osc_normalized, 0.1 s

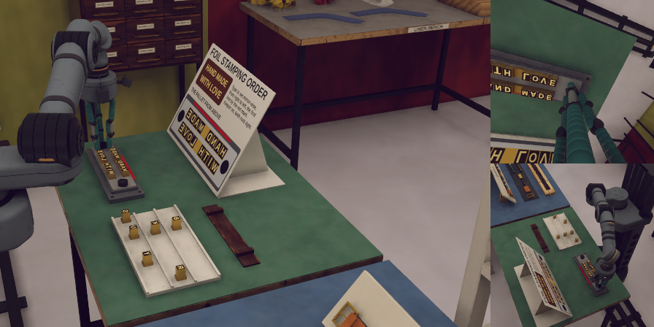R 403 441 34, 0 -1 -100, -85 52 0, 24. Base. Camera 80 -1230 853, 37 80 -47, 91 -40 2

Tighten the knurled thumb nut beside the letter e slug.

[0.000, 0.000, 0.000, 0.000, 0.001, 0.011, 0.74, 0.000, 0.000, 0.000]
